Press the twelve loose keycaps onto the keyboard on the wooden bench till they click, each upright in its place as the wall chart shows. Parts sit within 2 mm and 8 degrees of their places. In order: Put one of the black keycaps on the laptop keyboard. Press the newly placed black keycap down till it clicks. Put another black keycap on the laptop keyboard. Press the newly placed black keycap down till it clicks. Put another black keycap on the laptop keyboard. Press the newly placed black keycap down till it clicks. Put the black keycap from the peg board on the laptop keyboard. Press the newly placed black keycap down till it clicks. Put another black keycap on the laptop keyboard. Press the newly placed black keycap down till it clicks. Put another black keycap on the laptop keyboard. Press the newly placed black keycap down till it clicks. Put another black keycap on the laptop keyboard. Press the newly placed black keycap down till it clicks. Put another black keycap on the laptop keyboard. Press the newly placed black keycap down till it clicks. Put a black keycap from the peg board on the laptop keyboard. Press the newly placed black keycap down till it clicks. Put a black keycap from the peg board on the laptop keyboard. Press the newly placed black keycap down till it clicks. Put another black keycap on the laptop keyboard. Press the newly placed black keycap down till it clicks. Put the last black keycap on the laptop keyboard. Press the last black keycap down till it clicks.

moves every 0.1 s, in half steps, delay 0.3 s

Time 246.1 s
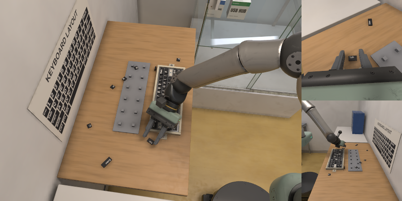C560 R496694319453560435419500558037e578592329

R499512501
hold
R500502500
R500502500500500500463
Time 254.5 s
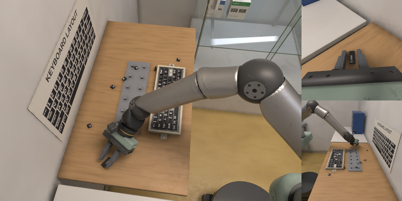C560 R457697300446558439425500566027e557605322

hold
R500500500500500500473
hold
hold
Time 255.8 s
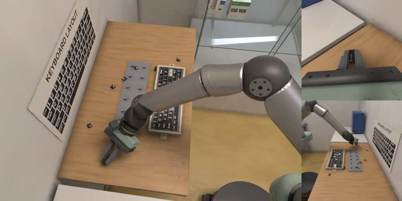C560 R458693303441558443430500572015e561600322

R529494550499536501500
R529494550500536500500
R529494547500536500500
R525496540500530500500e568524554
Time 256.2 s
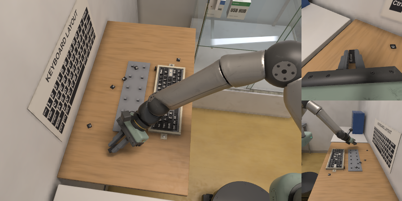C560 R465690313428557461452500588015e573595328

R518496533500524500500e561532549
R516500523499518499500e525500512
R519502526499520499500e481448457
R523498539500530500500e461422424
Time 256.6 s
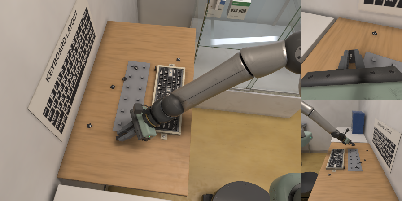C560 R470689322421557479474500597015e587599339

R527494551501538501500e462430423
R529494556501540501500
R529496553501538499500
R530498552501538499500
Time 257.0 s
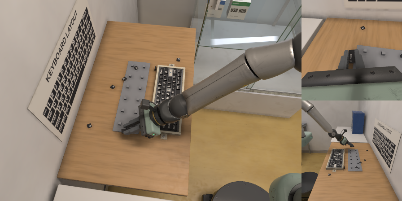C560 R475689330418557495495501600015e581586326

R531498550500538500500
R531500550500538500500e467480446
R529500547499536499500e460482441
R525500543499532499500e452488433
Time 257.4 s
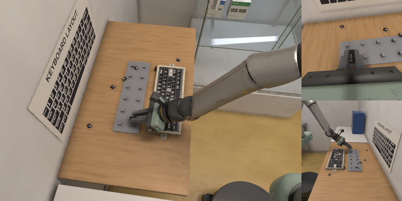C560 R482688342420557519523500597015e576579315

R526504542500532500500e435496412
R525504537500532500500e420508394
R523500539500530500500e415520385
R525498543501532499500e415536385
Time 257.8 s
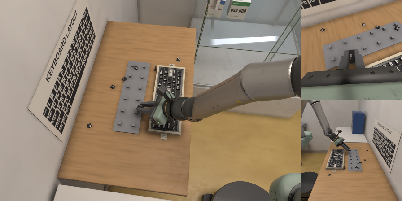C560 R488689352428558538547501588015e565577300

R527500546501536499500e419550389
R529500547500538500500e428562402
R530502549500538500500e439566420
R533504549501538499500e450564440
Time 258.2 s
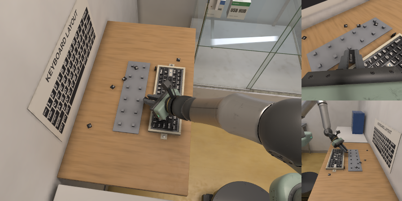C560 R494688361439558555567501574015e548583276

R532504547501538499500e460558458
R533506549500538500500e467552474
R531506550500538500500e473546487
R532506547501536499500e480540500
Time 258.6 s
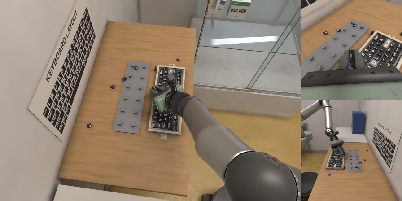C560 R501688372457558570585501552015e538596263

R533506546501536499500e484534510
R533506549500538500500e487530518
R532508547499538499500e489524529
R533508546499536499500e495516538
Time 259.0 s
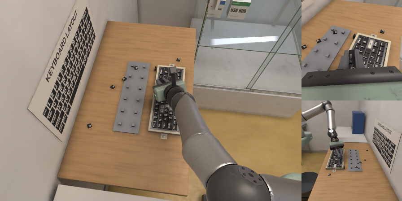C560 R508690383478557579596500526015e533605263

R530508543500534500500e499510545
R525508537500528500500e502508545
R518504530500522500500e503504538
R512502519500514500500e504502524
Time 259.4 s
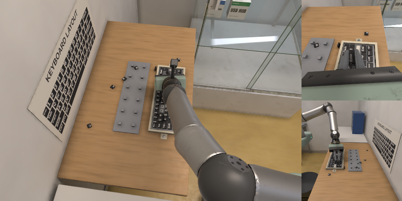C560 R515691393501558582600500498015e532609271

Re501500510
hold
hold
R500502500
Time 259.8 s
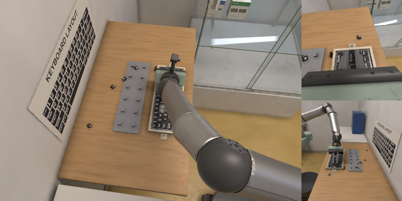C560 R518692398510558581599500487015e532609277

hold
hold
R500506500
R500514500
R500512500e500504506
